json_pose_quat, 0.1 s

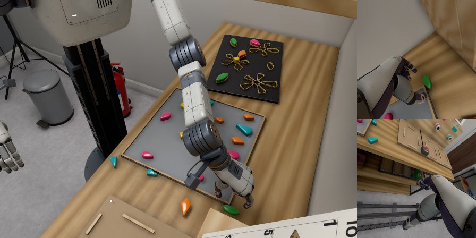R 190 -370 85, 0 0 -100, 100 0 0, 96, tips 15 -12 123, 21 106 124, 4 106 125, -13 107 122, -28 104 102. L 690 61 52, 0 0 -100, -88 -47 0, 41, tips 15 -9 124, 15 -85 125, 6 -44 74, -10 -40 66, -21 -39 60. Base. Camera 876 -247 724, -56 40 -73, 60 80 -2
{"right": {"position": [0.190, -0.370, 0.085], "rotation": [0.000, -0.707, -0.707, 0.000], "gripper": 0.096, "thumb": [0.015, -0.012, 0.123], "index": [0.021, 0.106, 0.124], "middle": [0.004, 0.106, 0.125], "ring": [-0.013, 0.107, 0.122], "little": [-0.028, 0.104, 0.102]}, "left": {"position": [0.690, 0.061, 0.052], "rotation": [0.002, -0.859, 0.513, 0.001], "gripper": 0.041, "thumb": [0.015, -0.009, 0.124], "index": [0.015, -0.085, 0.125], "middle": [0.006, -0.044, 0.074], "ring": [-0.010, -0.040, 0.066], "little": [-0.021, -0.039, 0.060]}, "base": [0.000, 0.000, 0.000]}

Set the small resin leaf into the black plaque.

{"left": {"position": [0.697, 0.054, 0.047], "rotation": [0.001, -0.858, 0.513, -0.002]}}
